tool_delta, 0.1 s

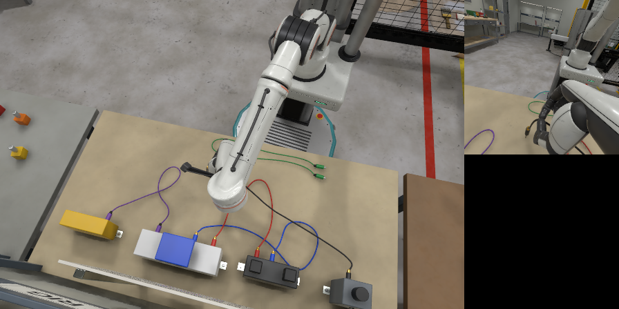R -69 918 398, -36 92 16, 42 0 91, 0, tips 25 57 155, 27 75 157, 9 64 88, -14 61 79, -31 59 72. Base. Camera 1875, -1 90 43, 100 1 0

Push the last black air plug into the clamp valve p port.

R486502508502500497501t500505498i500495497m500500501r500501500l501500501 B500500500
